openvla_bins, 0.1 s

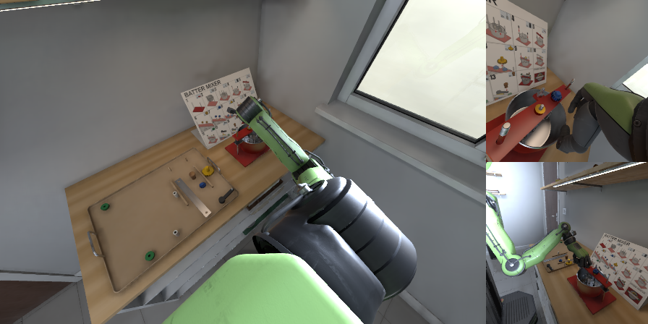R 75 -147 734, 5 52 85, 54 -73 42, 16, tips 17 25 106, 17 69 108, 6 44 74, -10 40 66. Base. Head -41 53. Camera 667, 0 -61 -80

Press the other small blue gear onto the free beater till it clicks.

128 145 124 128 126 124 43 128 128 128 128 128 128 128 128 128 128 128 128 128 128 128 128 128
